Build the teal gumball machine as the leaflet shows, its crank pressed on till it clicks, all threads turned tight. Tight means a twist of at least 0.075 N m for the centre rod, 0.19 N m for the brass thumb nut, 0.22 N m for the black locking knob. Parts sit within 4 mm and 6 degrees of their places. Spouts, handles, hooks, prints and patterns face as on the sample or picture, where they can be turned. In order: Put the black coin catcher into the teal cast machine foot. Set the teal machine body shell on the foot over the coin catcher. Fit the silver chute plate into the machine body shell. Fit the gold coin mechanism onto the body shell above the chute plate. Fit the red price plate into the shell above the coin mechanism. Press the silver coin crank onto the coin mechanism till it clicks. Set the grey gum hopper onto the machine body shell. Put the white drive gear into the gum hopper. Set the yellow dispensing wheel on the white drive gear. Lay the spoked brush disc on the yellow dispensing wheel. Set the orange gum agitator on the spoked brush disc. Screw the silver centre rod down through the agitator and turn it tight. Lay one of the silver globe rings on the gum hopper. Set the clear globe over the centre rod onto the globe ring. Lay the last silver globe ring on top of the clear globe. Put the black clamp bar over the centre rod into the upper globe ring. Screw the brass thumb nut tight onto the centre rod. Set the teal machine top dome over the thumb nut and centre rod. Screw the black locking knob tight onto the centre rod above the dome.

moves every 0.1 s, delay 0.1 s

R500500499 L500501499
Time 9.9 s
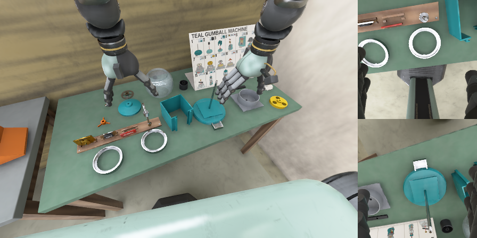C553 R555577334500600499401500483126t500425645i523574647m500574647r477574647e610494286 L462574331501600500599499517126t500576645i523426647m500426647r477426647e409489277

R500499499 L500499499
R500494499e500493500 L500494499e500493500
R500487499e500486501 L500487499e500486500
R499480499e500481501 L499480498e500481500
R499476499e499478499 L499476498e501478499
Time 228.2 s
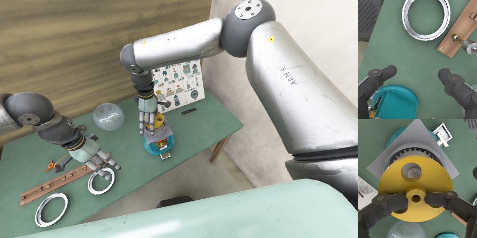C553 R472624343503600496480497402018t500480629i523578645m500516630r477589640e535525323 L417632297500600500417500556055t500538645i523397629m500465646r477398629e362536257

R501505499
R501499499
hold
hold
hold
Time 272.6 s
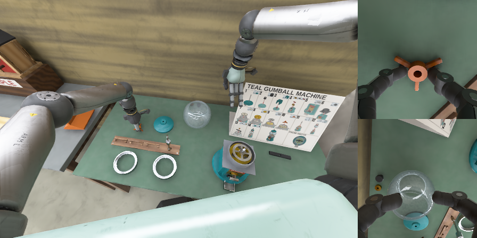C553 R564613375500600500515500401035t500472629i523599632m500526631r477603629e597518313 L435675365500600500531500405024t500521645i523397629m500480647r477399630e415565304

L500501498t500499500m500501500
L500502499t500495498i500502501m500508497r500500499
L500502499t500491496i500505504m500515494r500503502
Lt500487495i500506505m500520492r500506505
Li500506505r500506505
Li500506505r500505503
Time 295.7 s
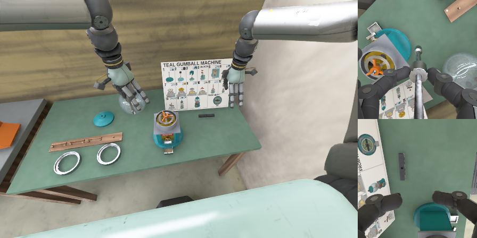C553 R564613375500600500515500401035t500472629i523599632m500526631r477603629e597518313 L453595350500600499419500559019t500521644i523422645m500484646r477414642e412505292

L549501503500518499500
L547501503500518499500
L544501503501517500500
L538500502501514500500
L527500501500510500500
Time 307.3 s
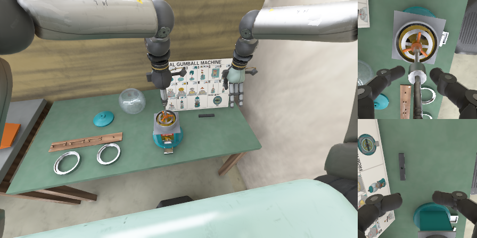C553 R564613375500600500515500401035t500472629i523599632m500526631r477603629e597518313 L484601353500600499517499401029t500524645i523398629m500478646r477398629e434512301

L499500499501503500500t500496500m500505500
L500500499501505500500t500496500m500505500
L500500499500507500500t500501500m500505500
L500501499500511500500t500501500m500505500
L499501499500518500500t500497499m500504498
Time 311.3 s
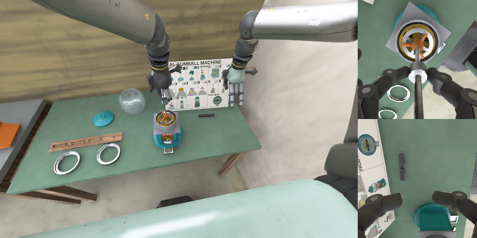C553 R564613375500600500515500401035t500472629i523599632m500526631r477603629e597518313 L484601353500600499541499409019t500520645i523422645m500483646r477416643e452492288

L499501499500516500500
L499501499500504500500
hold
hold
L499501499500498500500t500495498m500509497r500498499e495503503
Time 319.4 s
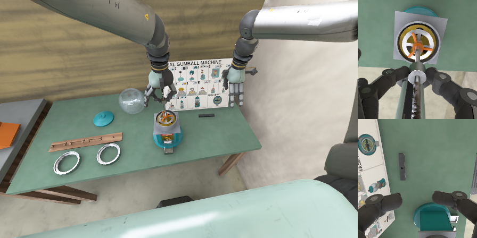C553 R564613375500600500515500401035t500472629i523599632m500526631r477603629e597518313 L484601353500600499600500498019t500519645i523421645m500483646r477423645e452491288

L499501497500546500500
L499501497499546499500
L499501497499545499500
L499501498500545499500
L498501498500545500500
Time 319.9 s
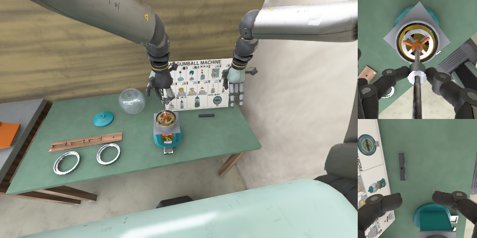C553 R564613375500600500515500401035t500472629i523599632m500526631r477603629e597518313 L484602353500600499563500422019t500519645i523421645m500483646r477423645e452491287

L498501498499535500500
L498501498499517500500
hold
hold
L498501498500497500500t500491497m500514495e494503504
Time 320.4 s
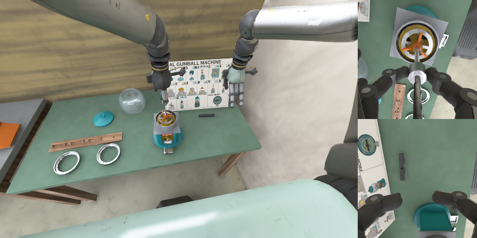C553 R564613375500600500515500401035t500472629i523599632m500526631r477603629e597518313 L484602353500600499527499404019t500519645i523421645m500483646r477423645e452492288

L498501498500495500500t500497499m500505499e491504505
L497501499500491500500t500501500m500499500e490505505
L496501499500486500500
L497501499500478500500t500501500m500499500e489507507
L498500499500469500500e486510510
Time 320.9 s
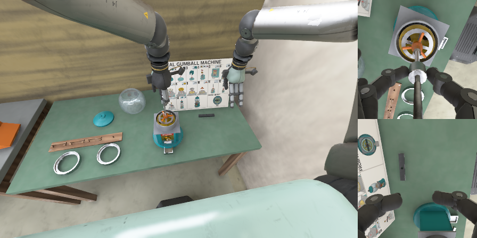C553 R564613375500600500515500401035t500472629i523599632m500526631r477603629e597518313 L484602353500600499542499409023t500521645i523421645m500481647r477423645e447494290

L499501499500458501500t500503500i500496498m500497500r500495498e482516513
L500501499501450501500t500506500i500489494m500494500r500490495
L500500500501447501500t500507499i500484490r500482490
L500500499500446501500t500504499i500483489
L500501498500446500500i500488491r500489493
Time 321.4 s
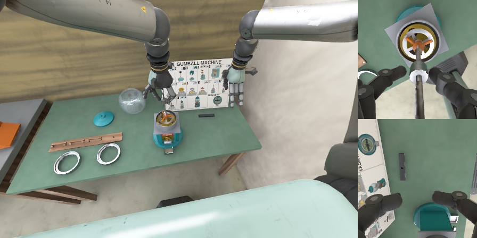C553 R564613375500600500515500401035t500472629i523599632m500526631r477603629e597518313 L483602353500600499597500475033t500527645i523410639m500476647r477411639e439501296

L500501499501447500500i500491493r500492494
L500500499501446501500t500499500r500493494
L500500499500447501500r500494495
L500500499500446501500i500497497e496512506
L500501499500446500500
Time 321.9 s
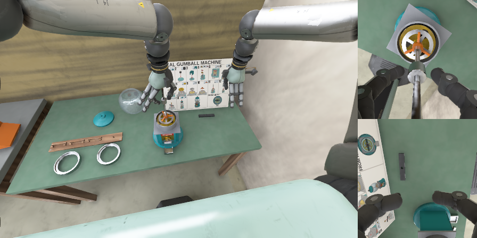C553 R564613375500600500515500401035t500472629i523599632m500526631r477603629e597518313 L483602353500600499571501570034t500527645i523399630m500475647r477399630e435509300

L499501499501446500500e496509504
L499501498500446501500i500497497e500503501
L500500498500445501500e502500500
L500500499500447501500e501500500
L499500499500446500500e500501501
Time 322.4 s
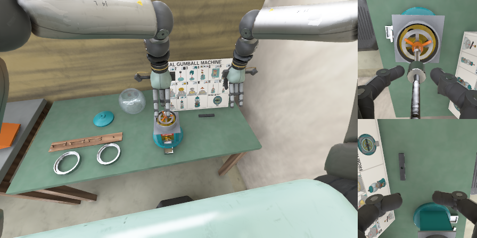C553 R564613375500600500515500401035t500472629i523599632m500526631r477603629e597518313 L483602353500600499476501597034t500527645i523400631m500475647r477398629e434511301

L499500499501446500500e500501501
L499501499501445501500e501499499
L500501498500446501500e502500500
L500500498500447500500e501501501
L500500499500445500500e500501500
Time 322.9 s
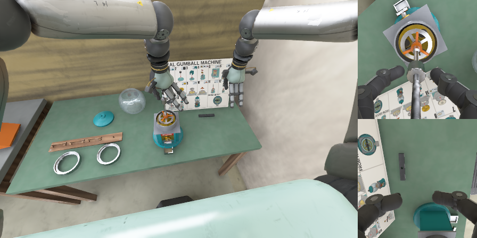C553 R564613375500600500515500401035t500472629i523599632m500526631r477603629e597518313 L484602353500600499404500529034t500527645i523400631m500475647r477398629e434511301

L499500499500446500500e500500500
L499500499501445501500e500500500
L499500499501445501500e501500500
L500501498500447500500e500502501
L500501498500447500500e500500500
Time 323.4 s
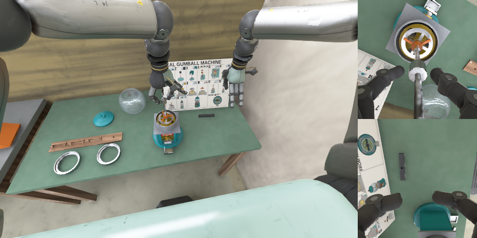C553 R564613375500600500515500401035t500472629i523599632m500526631r477603629e597518313 L483602353500600499426499433034t500527645i523400631m500475647r477398629e434511301

L499501499501445500500
L499500499501446501500e498507503
L499500499500449500500e501501501
L500500499500469500500
L500500499500490500500
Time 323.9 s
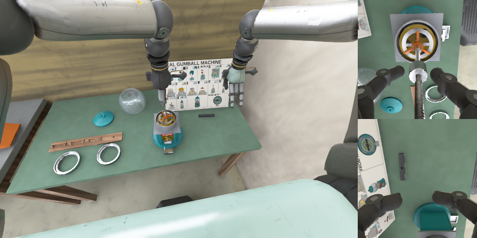C553 R564613375500600500515500401035t500472629i523599632m500526631r477603629e597518313 L483602353500600499513499401034t500527645i523400631m500475647r477398629e433512301

hold
L499501499
Lt500499500i500498498m500502500
Lt500496500m500505500
L501500499500501500500
L501500499500502500500t500496500m500505500
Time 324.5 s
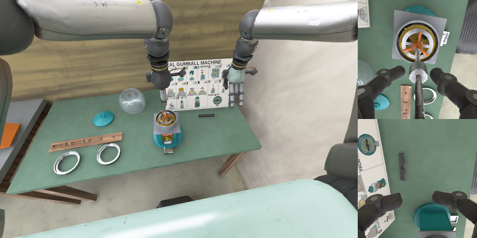C553 R564613375500600500515500401035t500472629i523599632m500526631r477603629e597518313 L484602353500600499517499401030t500525645i523400632m500477647r477398629e434512302

L500500499501503500500t500496500m500505500
L499501498501504500500t500496501m500505500
L499501498500506500500t500501500m500505500
L499500499500512500500t500499500m500502499
L500501499500518500500t500495498i500498498m500509497r500502502
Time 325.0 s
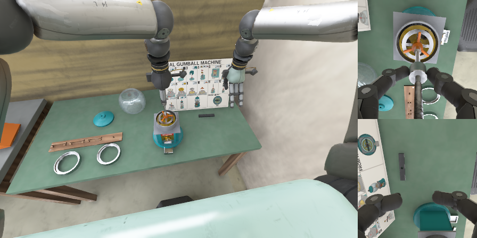C553 R564613375500600500515500401035t500472629i523599632m500526631r477603629e597518313 L484602353500600499508499400022t500522645i523400632m500482647r477398629e434511301

L500501499500529500500t500490497i500501501m500514494r500504504
L499500498499539500500t500488496i500505504m500517493r500506505
L499500498499545499500i500507505r500506505
L499500499500545499500t500488496i500507505m500517493r500506505
L499500499500546499500i500507505r500506505
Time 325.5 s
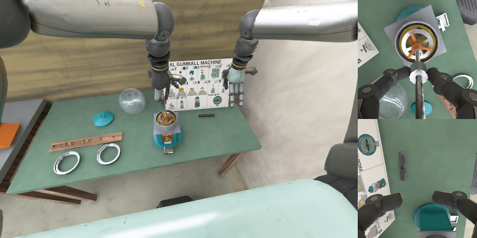C553 R564613375500600500515500401035t500472629i523599632m500526631r477603629e597518313 L484602353500600499444499417019t500521645i523406637m500484646r477404634e435508299

L499500499500545500500i500507504r500507505
L499500499500545500500i500506504
L499500500500544499500
L498501500500544499500i500504502r500504502
L498500500500545500500i500502501r500505503
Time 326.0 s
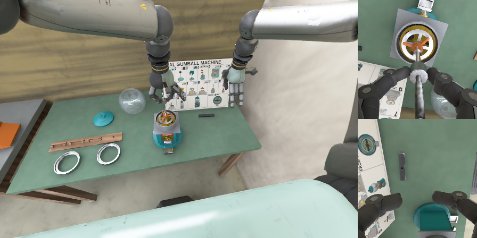C553 R564613375500600500515500401035t500472629i523599632m500526631r477603629e597518314 L484602353500600499401500488019t500521645i523414642m500484646r477411640e438503297

L499500500500545500500
L499501500500545499500i500502501r500505502
L499501500500546499500
L499500501500544499500
L499501501500545499500i500502501r500504502
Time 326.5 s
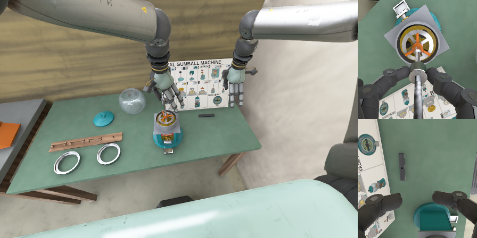C553 R564613375500600500515500401035t500472629i523599632m500526631r477603629e597518314 L484602353500600499427501568019t500520645i523418643m500483646r477418643e442498294

L499501500500546500500
L500501500500546500500
L500501500500545499500
L500501500500545499500
L500500500500545499500
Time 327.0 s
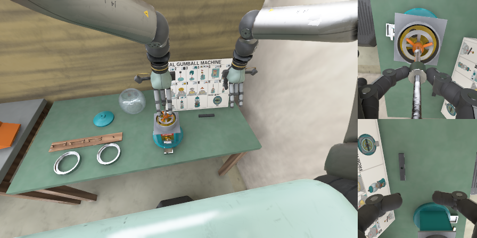C553 R564613375500600500515500401035t500472629i523599632m500526631r477603629e597518314 L484602353500600499504501600019t500519644i523419644m500483646r477422645e447494291

L500501499500546499500
L500501499500545499500
L500501499500544499500
L500501499500545499500
L500501499500545499500
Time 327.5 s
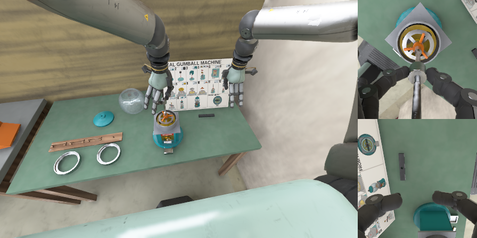C553 R564613375500600500515500401035t500472629i523599632m500526631r477603629e597518313 L484602353500600499579501561019t500519644i523419644m500483646r477422645e452492288

L500501499500544500500
L499501499500546500500
L499501499500546499500
L499501499500545499500
L499501499500544499500
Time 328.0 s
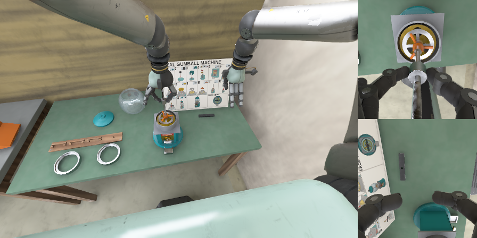C553 R564613375500600500515500401035t500472629i523599632m500526631r477603629e597518313 L484602353500600499598500480019t500520644i523419644m500483646r477422645e452492288

L499501499499545500500
L499501499499545500500
L499501498500546499500
L499501498500545499500
L499501499500535500500
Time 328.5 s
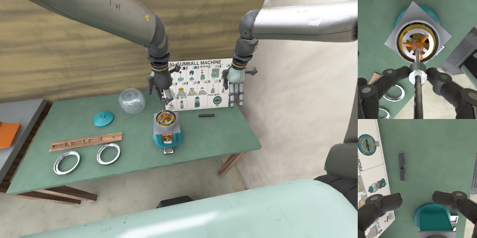C553 R564613375500600500515500401035t500472629i523599632m500526631r477603629e597518313 L484602353500600499548499413019t500520644i523419644m500483646r477422645e452492288

L498501498500517500500
L500500499500491500500
L500500499500487500500
hold
hold
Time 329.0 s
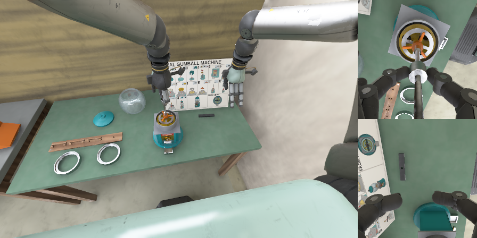C553 R564613375500600500515500401035t500472629i523599632m500526631r477603629e597518313 L484602353500600499538499408019t500520645i523419644m500483646r477422645e451492288

hold
L500500499500501500500t500487495i500501500m500521491
L500500499500503500500t500485494m500525489
L500500499500505499500t500484494i500501500
L500500499500506499500i500502501
L500500499500508500500
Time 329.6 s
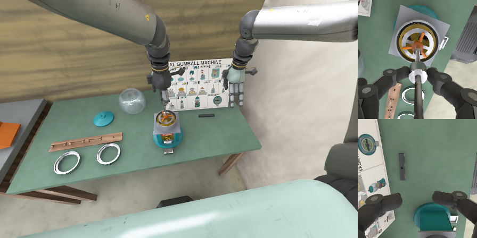C553 R564613375500600500515500401035t500472629i523599632m500526631r477603629e597518313 L484602353500600499533499406018t500520645i523420644m500484646r477422645e451492288

L500500499500508500500e500501501
L500500499500508500500
L500500499500509500500
hold
L499500499500497500500
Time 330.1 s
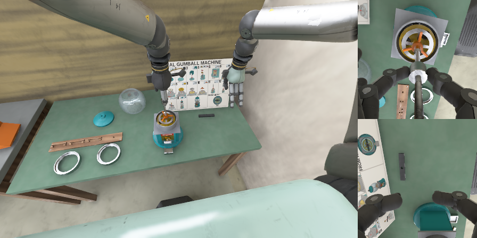C553 R564613375500600500515500401035t500472629i523599632m500526631r477603629e597518313 L484602353500600499519499402018t500520645i523422645m500484646r477422645e452492288

hold
hold
hold
L499500498500500500500
L499500498500499500500t500492497m500513495
L499500499500497500500t500501500m500501500
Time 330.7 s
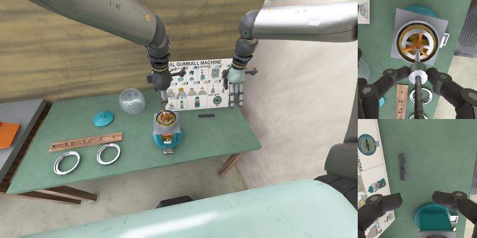C553 R564613375500600500515500401035t500472629i523599632m500526631r477603629e597518313 L484602353500600499523499403019t500520645i523422645m500484646r477422645e452492288

L499500499500494500500m500499500
L499501498500490500500e491505505
L499501498500483500500t500500499m500499500
L499501499500475500500t500501500e486509509
L499500499501468500500t500505500i500498499m500496500r500498499
